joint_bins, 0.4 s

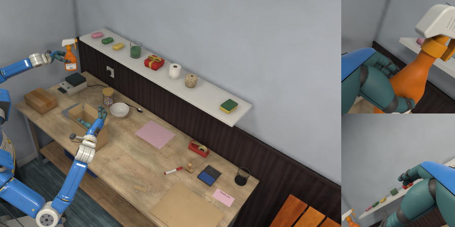R joints 39 40 1 111 -80 46 -133, 544 -88 1386, -16 99 -3, 92 16 35, 96, tips 15 -12 123, 21 106 124, 4 106 125. L joints -23 75 43 112 -142 59 -60, 512 629 1265, 91 -6 -41, -7 -100 0, 44, tips 15 -13 124, 20 -72 126, 4 -72 125. Torso joints 687. Base. Camera 431 -1201 2382, 33 68 -66, 93 -35 10

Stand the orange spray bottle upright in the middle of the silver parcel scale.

128 128 128 128 128 128 128 255 128 128 128 128 128 128 128 128 128 121 97 98 114 114 68 110 78 128 128 128 128 128 128 128 128 128 128 128 128 128
